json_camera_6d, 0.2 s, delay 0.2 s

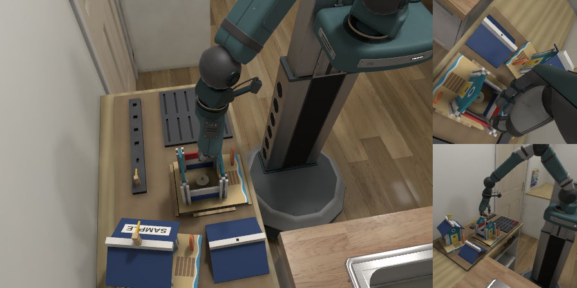R -21 -7 785, -17 7 98, -7 99 -8, 15, tips 15 32 124, 21 62 125, 4 62 126. Base. Camera 1741, 1 -56 -83
{"arm": {"position": [-0.021, -0.007, 0.785], "rotation": [0.983, 0.086, 0.160, -0.074, 0.994, -0.080], "gripper": 0.015, "thumb": [0.015, 0.032, 0.124], "index": [0.021, 0.062, 0.125], "middle": [0.004, 0.062, 0.126]}, "base": [0.000, 0.000, 0.000]}

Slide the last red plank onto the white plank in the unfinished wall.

{"arm": {"position": [-0.014, -0.061, 0.844], "rotation": [0.935, 0.354, 0.025, -0.347, 0.928, -0.137], "gripper": 0.014, "thumb": [0.015, 0.033, 0.124], "index": [0.021, 0.061, 0.125], "middle": [0.004, 0.061, 0.126]}, "base": [0.000, 0.000, 0.000]}
